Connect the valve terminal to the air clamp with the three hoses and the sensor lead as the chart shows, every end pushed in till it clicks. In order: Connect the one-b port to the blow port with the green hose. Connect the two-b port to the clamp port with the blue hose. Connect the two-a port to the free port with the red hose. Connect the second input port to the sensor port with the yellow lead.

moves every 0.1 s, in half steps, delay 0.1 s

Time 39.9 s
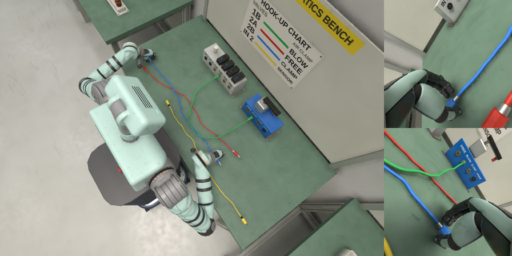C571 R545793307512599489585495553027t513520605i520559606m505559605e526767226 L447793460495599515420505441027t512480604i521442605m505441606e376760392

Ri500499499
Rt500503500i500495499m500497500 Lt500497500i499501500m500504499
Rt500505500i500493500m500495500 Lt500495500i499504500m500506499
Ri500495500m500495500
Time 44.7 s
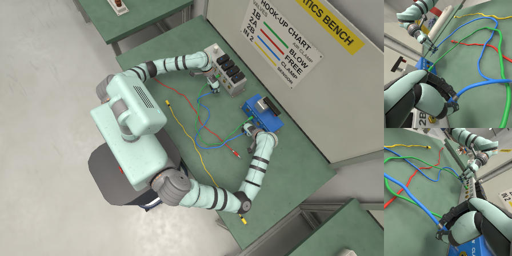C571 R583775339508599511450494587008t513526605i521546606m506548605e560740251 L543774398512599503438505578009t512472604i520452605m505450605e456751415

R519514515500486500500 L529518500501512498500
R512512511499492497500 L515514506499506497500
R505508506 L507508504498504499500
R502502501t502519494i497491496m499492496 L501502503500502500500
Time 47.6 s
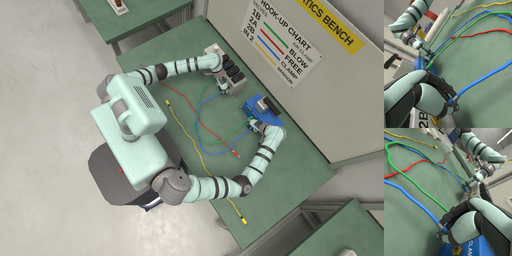C571 R592779346506599511439495579009t513526605i520547606m505548606e561739267 L555780401513599503443505582009t512472604i520452605m505450605e467748409

R499498502t501518494i497490496m500492496 L499496502t504478491i498509496m500512494
R503498502t502524491i497487495m500489495 L501494503t505471486i497513494m500515491
R507498504t502525490i497487494 L504494505t505470485m499516491
R509498508 L507494507t505469485i497514494m498517491
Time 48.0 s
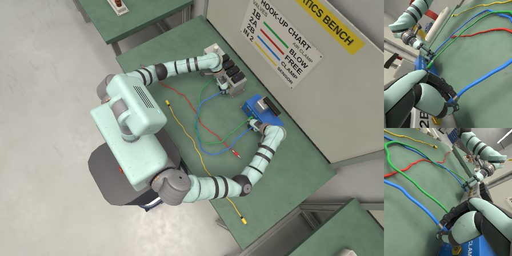C571 R592780347506599511440495579008t513526605i520547606m505548605e561739267 L555780401513599503443505582008t512472604i520453605m506450605e467748409

R513496509 L512494508m495516492
R515496510t502527488i497486493m498488493 L513496509
R517498511t503530486i496484492m498486492 L515498510
R518498512t503532484i495483491m498485491 L514498512500500500500
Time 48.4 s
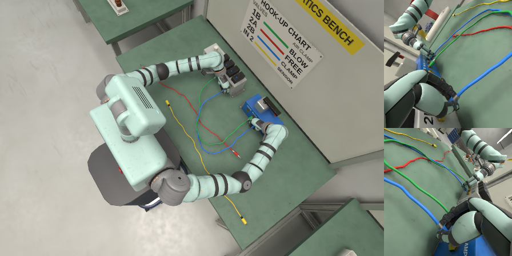C571 R594779348506599511439494579008t514527605i521547605m506548606e562738272 L557780403513599503443505582008t513472604i520453605m508450605e470746409

R520498513i493482491 L514498515
R522498515t499532484m499485492 L518500517
R523500516t500532484i492485493 L522500517m495517490
R520500513 L519500515
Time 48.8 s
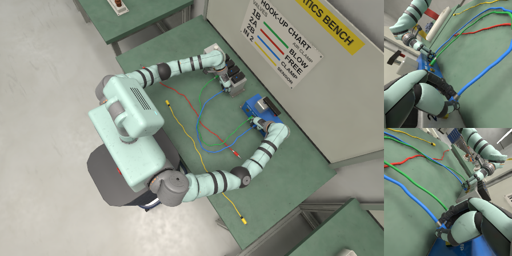C571 R597779350506599512439494579007t517528604i523547606m506548605e561736277 L559779404513599502443505582008t514471604i520452605m509450605e473743407

hold
R512498508i498481491 L508500510m496515492
R505498503 L503500507
R497498501 L498500503
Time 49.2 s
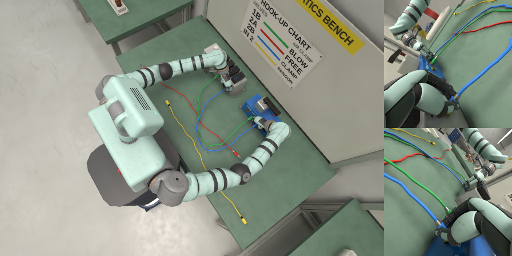C571 R598780351506599511439495579008t518528604i517549606m502548605e561735280 L560779405513599502443505582008t515471604i521452605m509450605e475742407

R494496498 L496498499
R492496497 L494498498
R492496497 L494498498
hold
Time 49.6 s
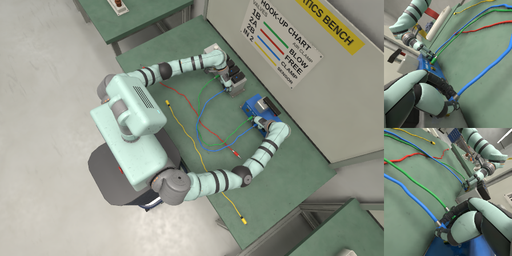C571 R598780351506599511439495579008t518527605i520548606m502548605e562736276 L560780405513599502443505582008t514471604i520452605m509450605e473744408

hold
Rt500517494i498491497m502492496 Lt502484494i498508497m497508497
Rt501500500i500500501m500499500 Lt501500500i501500500m500501500
Rt500499500i500501500m500501500 Lt500501500i500499500m501499500
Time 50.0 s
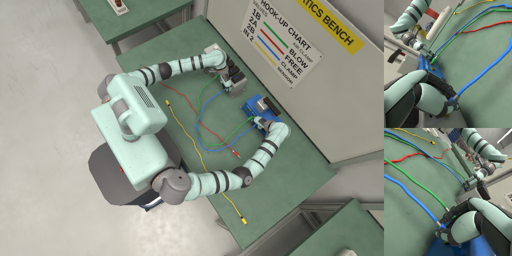C571 R598780351506599511439495579008t517527605i520548606m503547605e562737275 L560780405513599502443505582008t513471604i520452605m509450605e472744408

Rt500499500i500502500m499502500 Lt500501500i500498500m501498500
Rt500499499i500502499m499502499 Lt500501500i499498500
Rt501498499i500503499m499503499 Lt501502500i500497500m500498500
Rt499493499i500509499m500508500 Lt500508500i500491500m500492499
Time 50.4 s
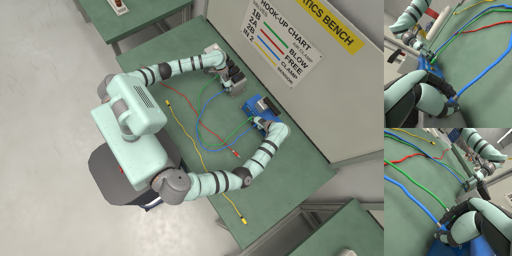C571 R597780350506599511439495579014t517524605i520551606m502550605e562737275 L560780405513599503443505582013t513474605i520450605m509447606e472744408

Rt497494500i500508500m502508501 Lt500507500i500492500m498492499
Rt496497500m502506500 Lt499505500m498495500
Ri500502500m503503500 Lm497499500
Rt498501500
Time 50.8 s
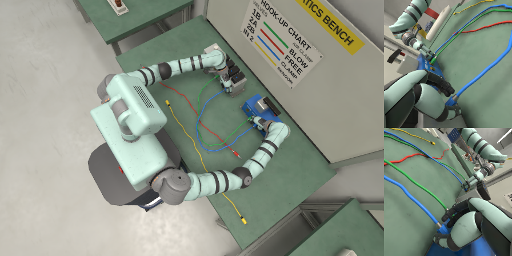C571 R597780350506599511440495579027t515519604i520558605m503557606e562737275 L559780405513599503443505582027t513480605i520442605m508440605e472744408

hold
Lt500499500m499501500
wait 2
R495488497 L494488498
R493480496 L491480499
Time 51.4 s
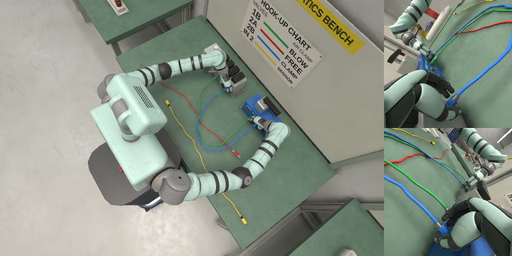C571 R597780350506599511440495579027t513519604i520559605m505558605e562737275 L560780405513599503443505582026t513480605i520441605m505441605e472744408

R490472490502504497500 L480472501499494497500
R485468487505510496500 L465468505499488494500
R481468482508516496500 L443470512500480490500
R480474477512522493500 L425474522500472486500
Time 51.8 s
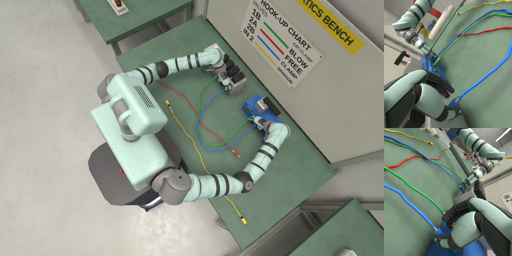C571 R596775349509599513443494582027t513519604i520559605m505558605e562737269 L556775405515599503439506579026t513480605i520441605m505441605e467746411

R479482474514530493500 L410482529500466483500e391548522
R479488474516534491500 L403488533500462483500e380550510
R477492473517534490500 L399492535501460481500e375544500
R477492473518532491500 L400494536501460481500e376538486
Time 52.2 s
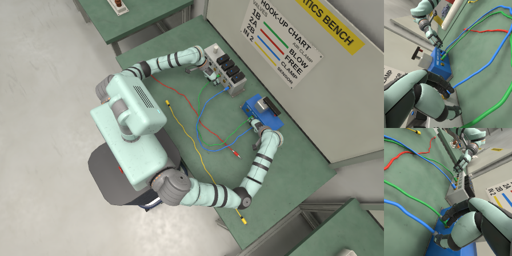C571 R592771344518596520461489591027t513519604i520559605m505558605e560741252 L537770411526596509423515562026t513480605i520441605m505441605e442756417

R477492473517532492500 L400492536499460480500e380536474
R479492474516534491500 L400494536499458480500e384534460
R479494474514534490500 L403496536501458484500e394530450
R479496474512534493500e463536470 L403498536499458487500e406524443
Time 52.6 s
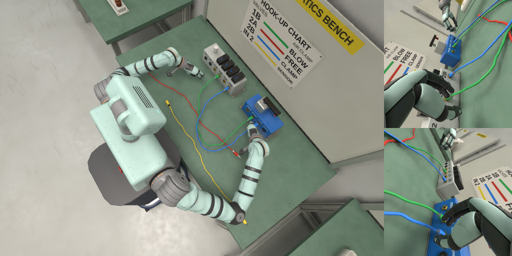C571 R588769338531592525485479596027t513519604i520559605m505558605e554746238 L516769419536591519411528535026t513480605i520441605m505441605e414764411

R480500477507532500500 L406504535497458493500e417518444
R481504478502532504500 L409510535494458501500e431512448
R485508480499534509500 L413514535491458506500e444506455
R486510478497534512500 L415518536489460509500e451500462
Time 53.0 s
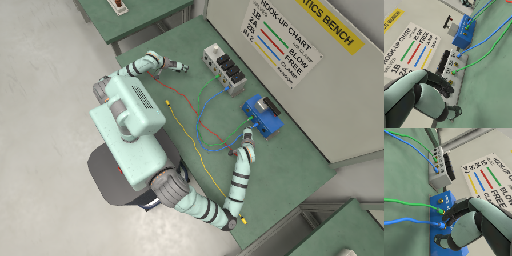C571 R584769332538590522509473596027t513520604i520559605m505558605e546753233 L495770427534590528406533505026t513480605i520441605m505441605e395768399

R486510478495532514500 L414520534488460511500e458498466
R485512480494532515500 L414520534488458514500e461496469
R483512479493534514500 L413518535488458514500e466494472
R484512477493534514500 L413518535487458513500
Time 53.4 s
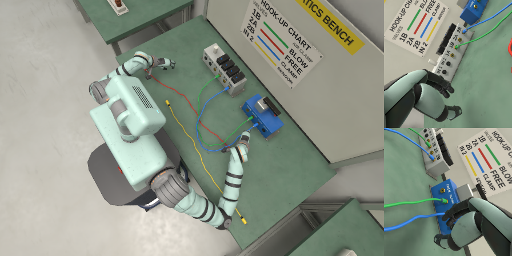C571 R581772328532594510536478591027t513520604i520559605m505558605e542758234 L476774434518594527407525474026t513480605i520441605m505441605e385768391

R484512477494532515500 L413520535487458513500
R485510480494532515500 L416520535488460514500
R488510482494528513500 L424518530489464512500
R490508483495524511500 L434514526490468510500
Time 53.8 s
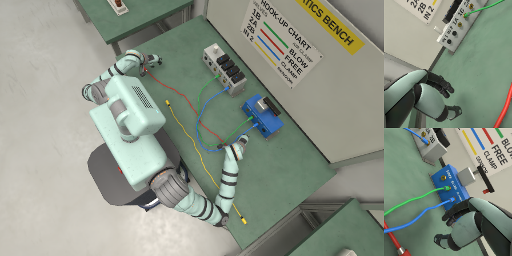C571 R577776322522598498560488579027t513520604i520559605m505558605e540762237 L457779442502598521418514445026t513480605i520441605m505441605e378765386

R492504487496518509500 L450510520494476508500e496500492
R494502491497510505500 L469506513497486505500
R496500495499506502500 L485500504498492503500
hold
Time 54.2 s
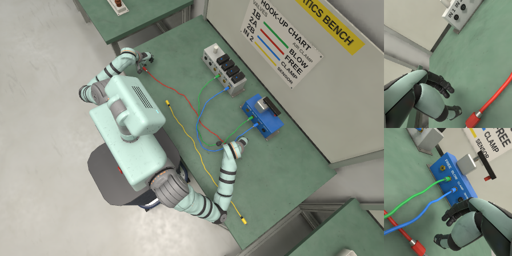C571 R575777320515599493571494570027t513520604i520559605m505558605e539764239 L446781446494599515428506430026t513480605i520441605m505441605e376764384

L498498499
hold
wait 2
R501498498 L499498497
hold
